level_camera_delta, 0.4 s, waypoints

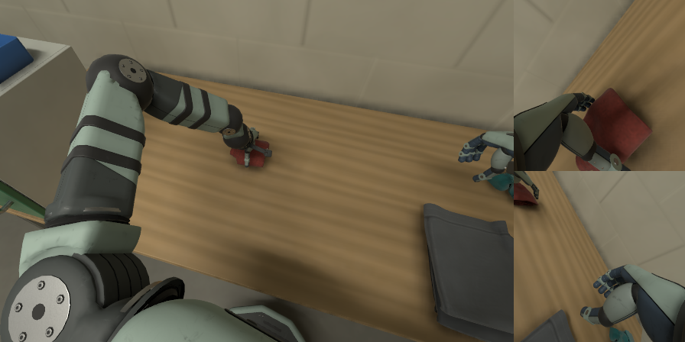R 439 400 293, 0 100 -1, 0 1 100, 36, tips 13 15 104, 18 63 106, 3 63 105, -11 64 102. L -19 623 523, 0 100 1, -22 1 -98, 81, tips 13 24 96, 18 -102 96, 3 -103 97, -10 -104 94. Base. Head 26 54. Camera 652, 0 82 58, 100 0 0

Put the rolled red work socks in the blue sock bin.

R500500500500500500501t500500500i500500500m500500500r500500500 L500502501t500501499i500499499m500500500r500500500 B500500500 E500500
